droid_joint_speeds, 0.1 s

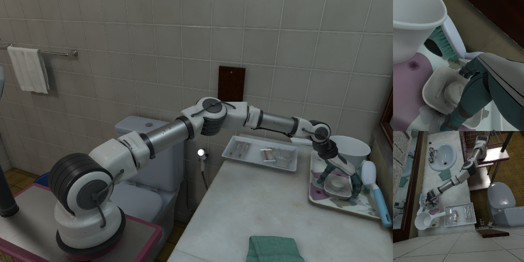R joints 22 80 -67 53 51 44 28, 820 -744 825, 0 0 -100, -1 -100 0, 96, tips 15 -13 123, 21 107 124, 4 106 126, -13 106 121. Camera -88 -554 1439, 82 34 -45, 38 -92 0

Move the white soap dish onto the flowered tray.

[-0.03, -0.19, -0.03, 0.03, -0.09, 0.13, -0.03, 0.00, 0.000, 0.000, 0.000, 0.000, 0.000, 0.000, 0.000, 0.000, 0.000, 0.000, 0.000, 0.000]
